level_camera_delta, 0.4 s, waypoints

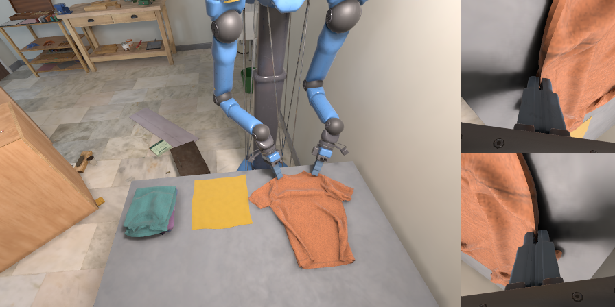R 172 814 597, 36 82 -45, -29 55 78, 4. L 341 814 607, -31 82 -48, -20 -56 -81, 2. Base. Camera 1643, -5 73 68, 100 6 0

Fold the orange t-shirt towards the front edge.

R502502512493503496502 L503501512494496502502 B500500500
